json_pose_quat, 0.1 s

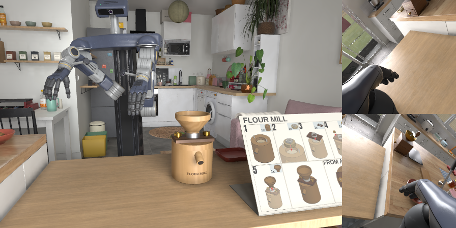R 444 -152 293, 4 -1 -100, 100 1 4, 96, tips 15 -12 123, 21 106 124, 4 106 125, -13 107 122, -28 104 102. L 446 203 238, 3 -1 -100, -100 -2 -3, 96, tips 15 12 123, 21 -106 124, 4 -106 125, -13 -107 122, -28 -104 102. Base. Camera 1436 529 401, -97 -16 -17, -16 99 0
{"right": {"position": [0.444, -0.152, 0.293], "rotation": [0.016, 0.704, 0.710, 0.010], "gripper": 0.096, "thumb": [0.015, -0.012, 0.123], "index": [0.021, 0.106, 0.124], "middle": [0.004, 0.106, 0.125], "ring": [-0.013, 0.107, 0.122], "little": [-0.028, 0.104, 0.102]}, "left": {"position": [0.446, 0.203, 0.238], "rotation": [0.008, -0.714, 0.700, -0.015], "gripper": 0.096, "thumb": [0.015, 0.012, 0.123], "index": [0.021, -0.106, 0.124], "middle": [0.004, -0.106, 0.125], "ring": [-0.013, -0.107, 0.122], "little": [-0.028, -0.104, 0.102]}, "base": [0.000, 0.000, 0.000]}

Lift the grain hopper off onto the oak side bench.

{"right": {"position": [0.444, -0.153, 0.293], "rotation": [0.016, 0.705, 0.709, 0.009]}, "left": {"position": [0.446, 0.202, 0.238], "rotation": [0.007, -0.713, 0.701, -0.015]}, "base": [0.045, 0.026, -0.012]}
